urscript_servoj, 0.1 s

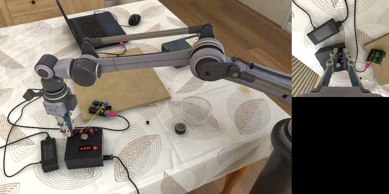R joints -13 72 102 0 90 3, 660 151 81, -1 1 -100, 18 -98 -1, 14. Camera 242 555 715, 26 -68 -69, -93 -36 -1
servoj([-0.2224, 1.2501, 1.7812, 0.0065, 1.5745, 0.0445])
rq_move(221)

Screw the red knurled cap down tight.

servoj([-0.2292, 1.2508, 1.7806, 0.0038, 1.5772, -0.4721])
